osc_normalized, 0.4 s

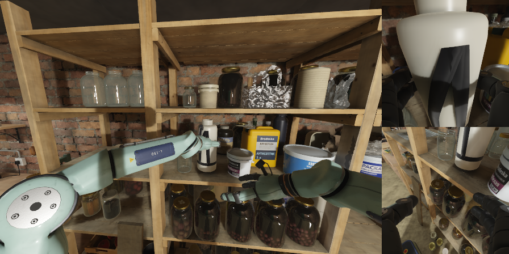R 529 -129 58, 59 60 -54, 71 -70 0, 111, tips 0 -68 177, 15 66 178, -15 67 178. L 765 -17 173, 92 -29 -25, -29 -96 1, 100, tips 0 63 177, 15 -60 178, -15 -59 178. Camera 64 8 392, 98 9 -18, 9 -100 0

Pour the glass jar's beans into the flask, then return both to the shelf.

[0.000, 0.000, 0.000, 0.000, 0.000, 0.000, -0.47, 0.000, 0.000, 0.000, 0.000, 0.000, 0.000, 0.000, 0.000, 0.000, 0.042, -0.006, -0.104, 0.000, -0.008, 0.017, -0.12, 0.000, 0.000, 0.000, 0.000, 0.000, 0.000, 0.000, 0.000, 0.000]
